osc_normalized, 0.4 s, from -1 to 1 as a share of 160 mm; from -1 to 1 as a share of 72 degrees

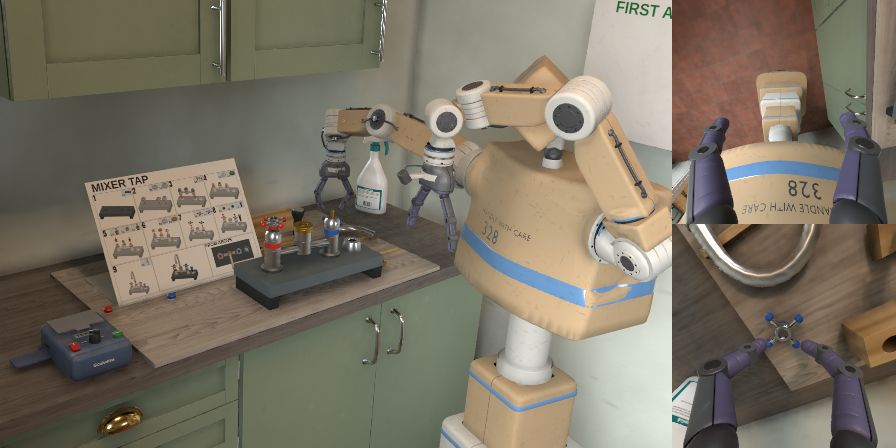R 95 -812 77, 0 0 -100, 96 -27 0, 39, tips 0 -28 146, 0 28 147. L 283 -33 307, 0 0 -100, 0 -100 0, 126, tips 0 75 146, 0 -74 147. Base. Camera 1146 1152 864, -45 -82 -35, -89 46 6

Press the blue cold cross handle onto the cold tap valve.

[0.000, 0.004, -0.033, 0.000, 0.000, 0.000, 0.38, 0.000, 0.000, 0.000, 0.000, 0.000, 0.000, 0.000, 0.000, 0.000, 0.000, 0.000, 0.000, -1.00, 0.000, 0.000, 0.000, 0.000, 0.000, 0.000, 0.000, 0.000, 0.000]
